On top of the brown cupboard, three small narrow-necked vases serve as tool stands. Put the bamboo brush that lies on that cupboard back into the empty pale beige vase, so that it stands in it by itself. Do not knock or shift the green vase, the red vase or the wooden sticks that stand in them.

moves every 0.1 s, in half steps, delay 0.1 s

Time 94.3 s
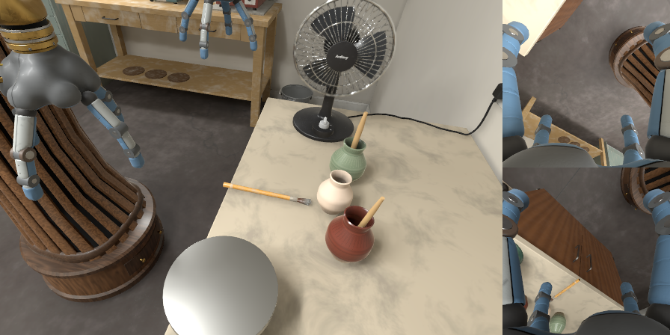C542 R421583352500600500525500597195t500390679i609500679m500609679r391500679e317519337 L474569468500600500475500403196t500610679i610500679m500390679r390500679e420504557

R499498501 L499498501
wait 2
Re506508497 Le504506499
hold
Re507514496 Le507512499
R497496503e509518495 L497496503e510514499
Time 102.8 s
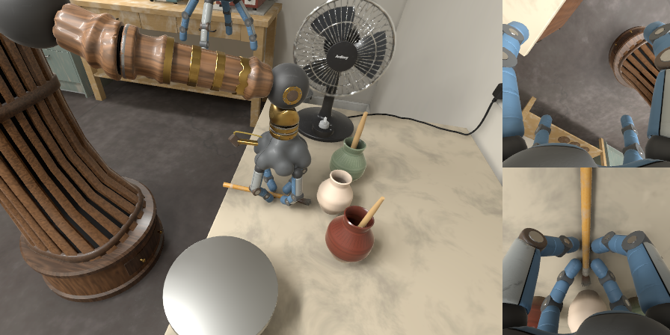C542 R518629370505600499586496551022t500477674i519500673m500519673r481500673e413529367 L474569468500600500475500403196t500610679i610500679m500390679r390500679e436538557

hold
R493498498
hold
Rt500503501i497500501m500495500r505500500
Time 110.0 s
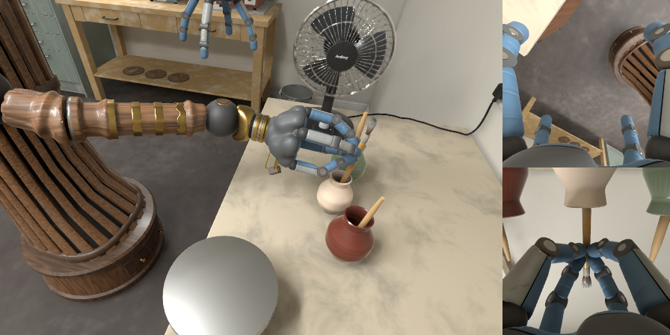C542 R550590363596509475524429566006t500487676i514502677m503513677r488498677e384558354 L474569468500600500475500403196t500610679i610500679m500390679r390500679e436538556

R497512500
Rt500510494i482496489r517504489
hold
hold
hold
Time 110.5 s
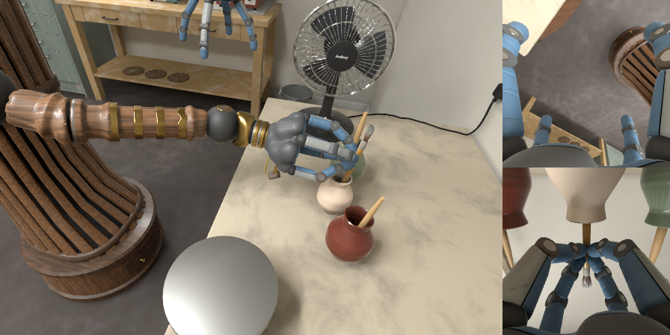C542 R551593363596510475524429566006t500487676i514502677m503513677r488498677e384559356 L474569468500600500475500403196t500610679i610500679m500390679r390500679e436538556

Ri482495489m495483489
R497496500
Ri482498489m497482489r517502489
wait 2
R496496498t500505497i491499495m499491495r509501495
R494494500t500501500i499500500m501500500r500501500
R493490501t500499500i501500500m500501500r499500500
R489484502t500498500i502500500m500502500r498500500
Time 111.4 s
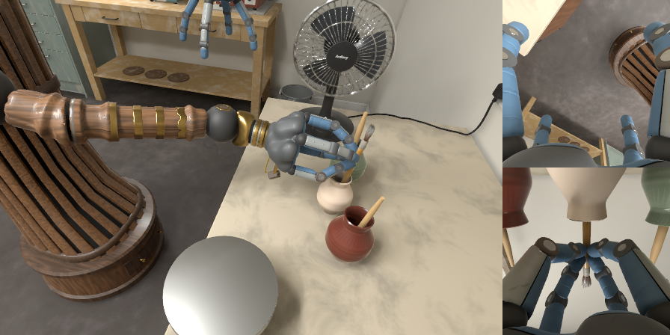C542 R550593363596510475524429566006t500487676i514502677m503513677r488498677e384559355 L474569468500600500475500403196t500610679i610500679m500390679r390500679e436538556

R473474506t500495500i505500500m499505500r494500500
R454466510t500488502i511499501m499511501r488501501
R439464514t500483502i516499501m498516501r483501501e454520475
R427466516t500480501i519498501m498519501r480501501e447524476
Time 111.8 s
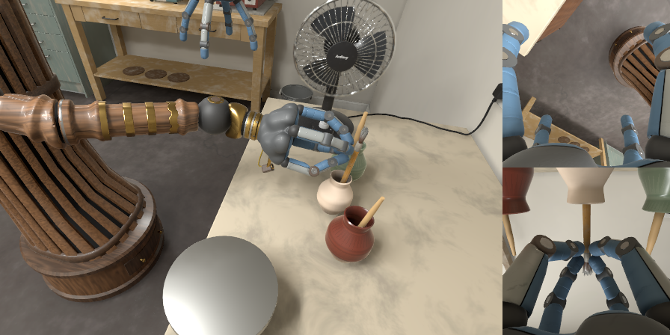C542 R545588364596510475524429566018t500481677i519502678m502519678r482498677e378561352 L474569468500600500475500403196t500610679i610500679m500390679r390500679e436538557

R423470518t500481501i520499501m499520501r480501501e441528481
R423476520t500481501i520499501m499520501r480501501e442528488
R432480518t500482500i519500500m500520500r480501500e449524493
R440484515t500482500i519500500m500519500r481500500e456520497
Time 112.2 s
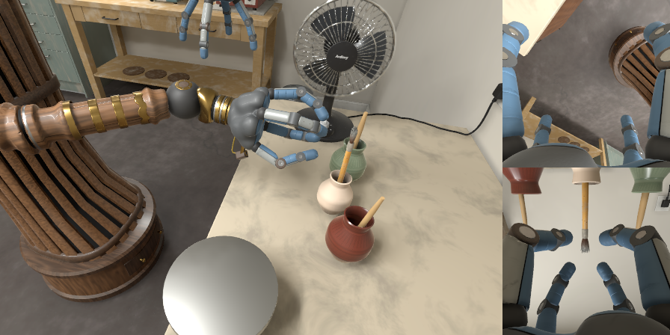C542 R529581368596510475525429566065t500456679i542500679m500542679r458500679e364568347 L474569468500600500475500403196t500610679i610500679m500390679r390500679e436539556

R457488510t500485500i517500500m500517500r483500500e470514501
R473492506e484508501
R486496502e496502501
hold
